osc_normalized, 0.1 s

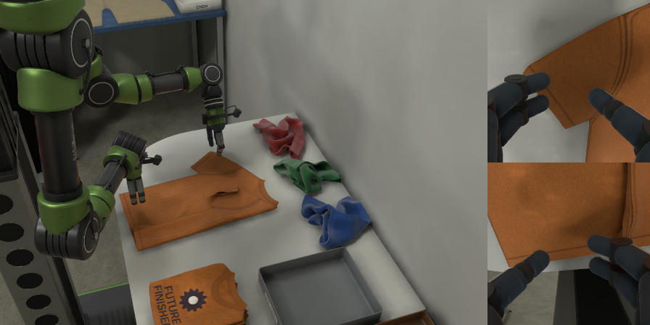R 191 59 83, 1 0 -100, 0 -100 0, 35, tips 0 -26 146, 12 25 147, -12 26 147. L 476 218 66, 0 -1 -100, 0 -100 1, 35, tips 0 27 146, 12 -25 146, -12 -25 146. Base. Camera 147 -1087 1152, 23 72 -65, 95 -30 0

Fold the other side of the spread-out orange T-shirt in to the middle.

[-0.013, 0.035, -0.008, 0.000, 0.000, 0.000, 0.45, 0.000, 0.000, 0.000, 0.000, 0.000, 0.000, 0.000, 0.000, 0.000, 0.005, 0.000, -0.003, 0.000, 0.000, 0.000, 0.45, 0.000, 0.000, 0.000, 0.000, 0.000, 0.000, 0.000, 0.000, 0.000, 0.000, 0.000, 0.000]
